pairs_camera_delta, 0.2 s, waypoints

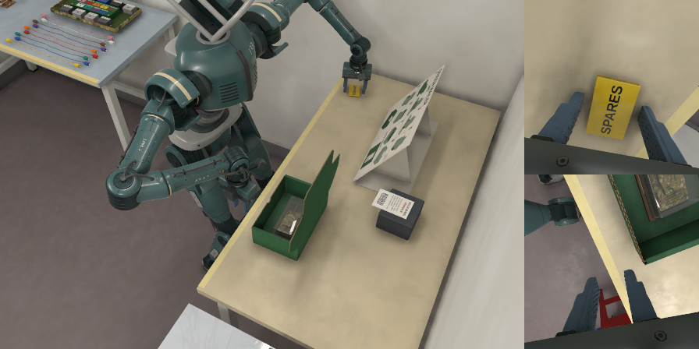R -65 95 1508, 3 64 77, 79 45 -41, 30. L 377 -347 2035, 3 64 77, -98 -11 14, 64. Base. Camera 1361, -4 -64 -77

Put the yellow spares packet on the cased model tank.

R: position x=+0 y=+0 z=+0 rotation rx=-0.1 ry=+0.0 rz=+0.3 | L: position x=+0 y=+0 z=+0 rotation rx=+0.0 ry=+0.1 rz=+0.0 grip=-3 | base forward=+0 left=+0 turn_left=+0.0
